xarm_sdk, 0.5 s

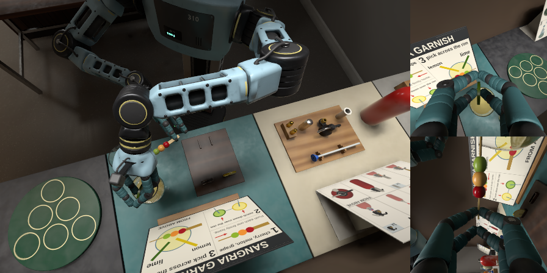R 449 111 231, 51 86 0, 0 0 -100, 0, tips 19 -6 130, 19 6 130, -19 2 128, -19 -8 129. L 652 96 315, 68 13 -72, 17 -98 -1, 0, tips 19 5 131, 19 -7 131, -19 -9 131, -19 10 131. Camera 620 229 795, -32 -7 -95, -34 94 5
right.set_servo_cartesian([448.6, 111.3, 230.8, -90.2, 0.1, -30.6])
right.set_gripper_position(0)
right.move_thumb(19.2, -5.7, 129.9)
right.move_index(18.6, 6.3, 130.0)
right.move_middle(-18.6, 1.7, 127.7)
right.move_ring(-18.6, -7.5, 128.6)
left.set_servo_cartesian([652.5, 95.8, 315.1, -179.0, -43.9, 9.3])
left.set_gripper_position(0)
left.move_thumb(18.6, 5.4, 130.9)
left.move_index(18.6, -7.4, 131.0)
left.move_middle(-18.6, -9.0, 131.2)
left.move_ring(-18.6, 9.7, 131.0)

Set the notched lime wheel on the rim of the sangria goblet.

right.set_servo_cartesian([448.4, 112.1, 230.8, -90.3, 0.0, -30.5])
right.move_thumb(19.1, 20.3, 112.8)
right.move_index(17.6, -30.7, 100.0)
right.move_middle(-18.6, -29.6, 101.0)
right.move_ring(-18.6, 26.5, 102.5)
left.set_servo_cartesian([661.7, 89.7, 299.6, -179.9, -45.2, 12.9])
left.move_thumb(18.6, 3.0, 129.9)
left.move_index(18.6, -3.4, 129.0)
left.move_middle(-18.6, -4.4, 129.4)
left.move_ring(-18.6, 5.5, 129.3)
